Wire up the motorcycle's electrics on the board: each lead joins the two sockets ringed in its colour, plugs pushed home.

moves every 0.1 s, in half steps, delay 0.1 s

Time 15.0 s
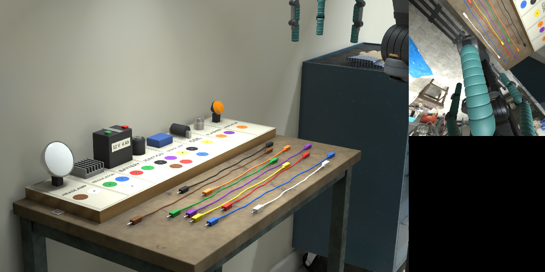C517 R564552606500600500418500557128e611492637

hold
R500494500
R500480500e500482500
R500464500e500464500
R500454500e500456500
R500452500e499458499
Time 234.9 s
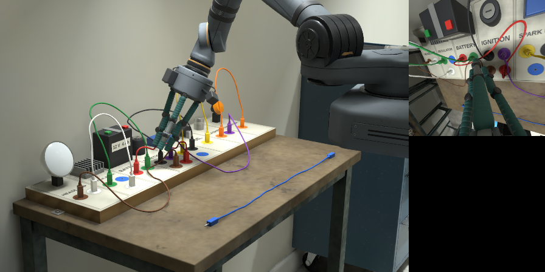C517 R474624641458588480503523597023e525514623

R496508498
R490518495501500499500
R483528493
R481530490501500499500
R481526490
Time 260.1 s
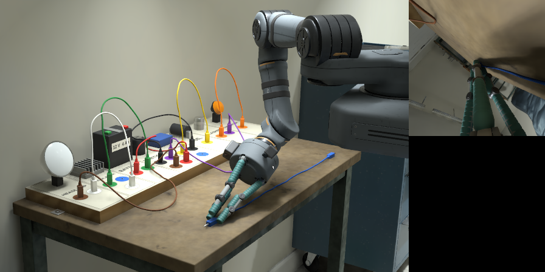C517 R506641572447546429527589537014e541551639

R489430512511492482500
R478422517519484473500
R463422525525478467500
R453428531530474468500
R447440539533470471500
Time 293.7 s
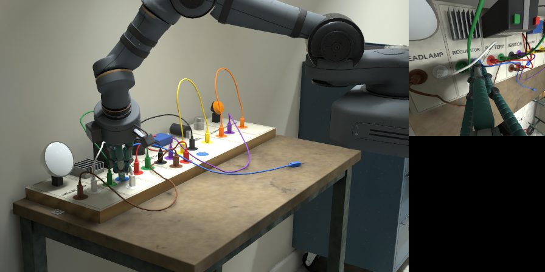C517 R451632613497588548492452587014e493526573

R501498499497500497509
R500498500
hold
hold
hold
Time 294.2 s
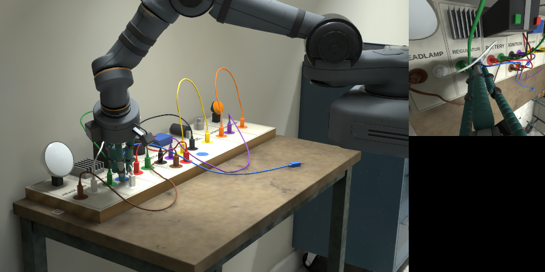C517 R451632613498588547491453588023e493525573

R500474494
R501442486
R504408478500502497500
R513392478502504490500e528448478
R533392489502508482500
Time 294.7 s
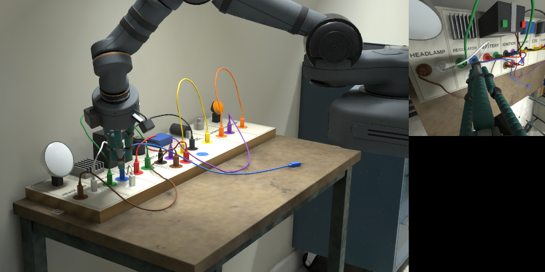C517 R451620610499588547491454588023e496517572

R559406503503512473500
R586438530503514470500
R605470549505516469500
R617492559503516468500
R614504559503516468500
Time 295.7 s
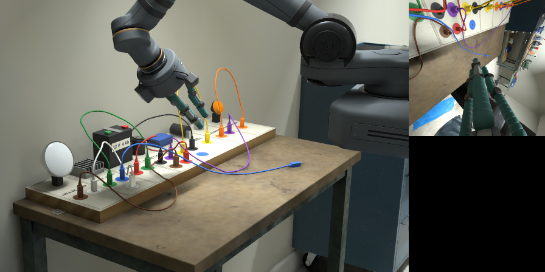C517 R499604630551573545488454588023e502509585

R600550555503514470500
R599558554503514470500
R593562551503514470500
R591566548503512473500
R587570546503510479500
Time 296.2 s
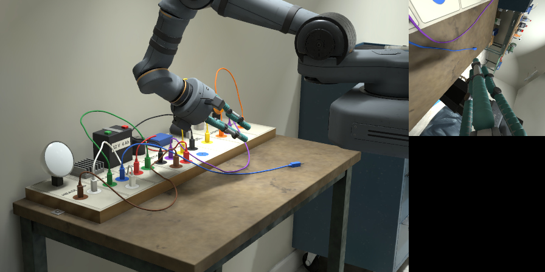C517 R526618645574555538488455588023e497527604

R578568540502504487500
R567562534
R550548523
R535534515500500503500
R518518508
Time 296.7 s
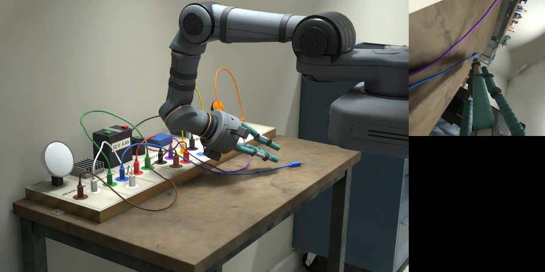C517 R545635654582545536487455588023e499546618

hold
R500500500
hold
R501500501
R515500508
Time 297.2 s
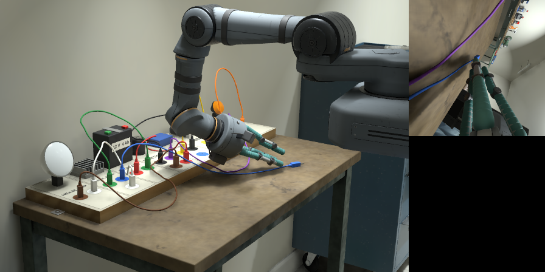C517 R548638656581546535487455588023e500547620

R530502516499498499500e518500514
R541504522
R543508521
R534514518500498500500
R522518513
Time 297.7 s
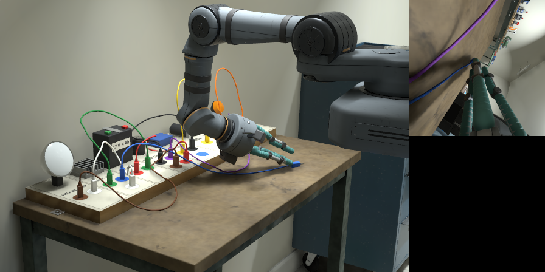C517 R556638660581546536486455588023e504547625

R512514505
R504510502500500500477
R503506500
R504506502
hold
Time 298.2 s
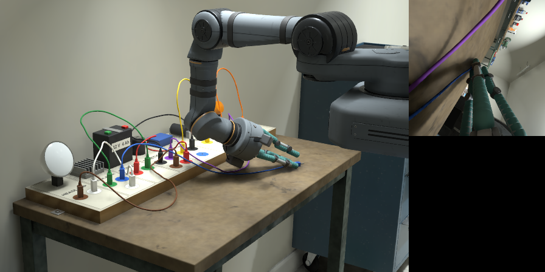C517 R559641661581545537485455588019e506550627

hold
hold
hold
hold
hold
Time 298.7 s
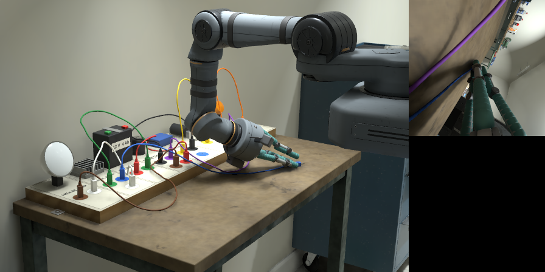C517 R559642661581546537485455588014e506550628

hold
R499478499
R493452498496500504500
R482430498489498518500
R475420496483498529500
R466422492476498540500
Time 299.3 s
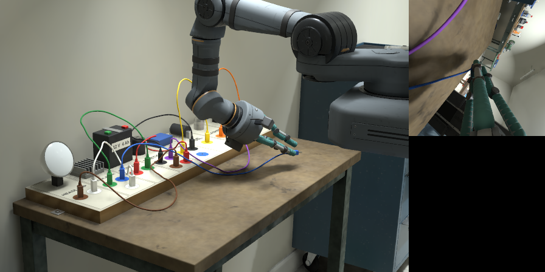C517 R556631661576555535488459590014e507537627

R459430491472498544500
R451440490471496545500
R445452493472496547500
R440462492470496548500
R438470494469496549500
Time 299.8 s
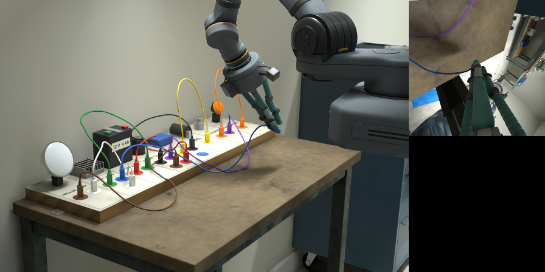C517 R544614658545587520497479598014e526500622

R438480496469496549500
R436486501469496549500
R436492506470494551500
R434496510469494552500
R434500519469496552500
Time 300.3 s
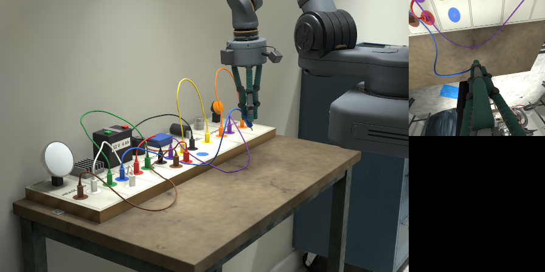C517 R528609658503600496496504600014e542489628

R431502524472496552500
R420506534475496547500
R412512536481496539500
R417526531489498523500
R435538523
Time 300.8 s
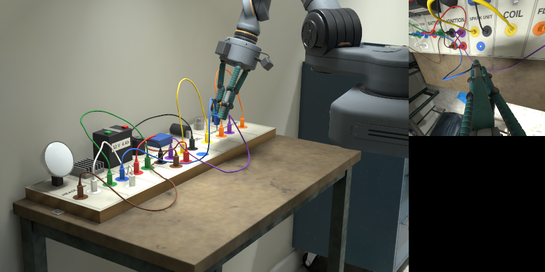C517 R509611665467591474487523596014e547497648

R461542511
R483538505
R496522501
hold
R499502499
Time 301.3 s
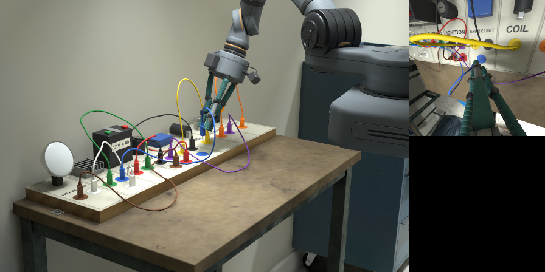C517 R502619668465590473486523596014e542507654

hold
R499502499
R500508497
R502516496
R500522497499502499500
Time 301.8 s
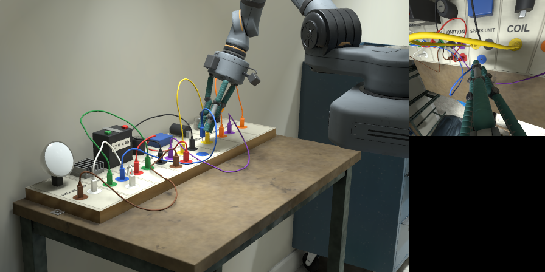C517 R502620667465590473486523596014e542507654

R500526500
R500528500500500500500
R500528500
R500522500
R501514501
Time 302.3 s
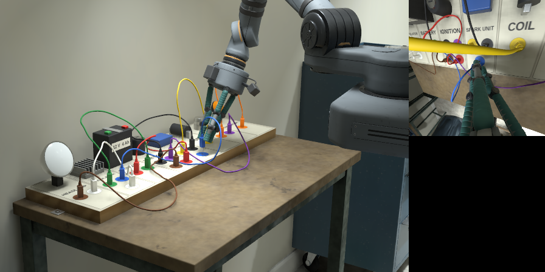C517 R501627667465590473487524596014e540512657

R501512501
R500512500
hold
hold
hold
R501510499
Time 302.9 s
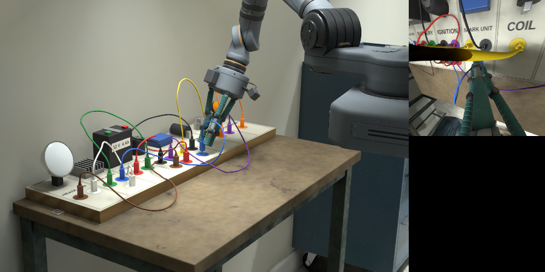C517 R502630667465590473487523596014e540514658

R501514499
R503518497
R503520497
R501524499500498497500
R500524497
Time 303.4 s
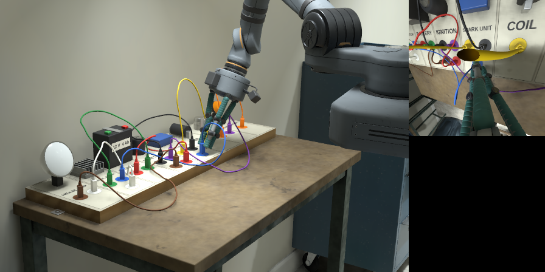C517 R502631667464589473487524596014e540516659

R500518497
R500516497
R500506497
R501496499500498494510
R501494499500500497509
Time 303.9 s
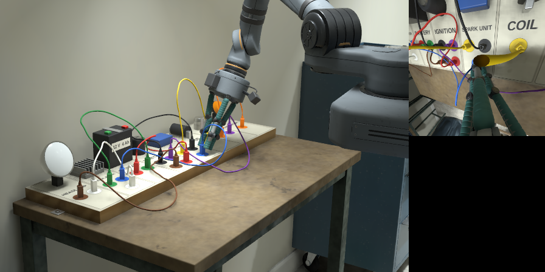C517 R502632667465590473486524596014e540516659

hold
hold
hold
hold
hold
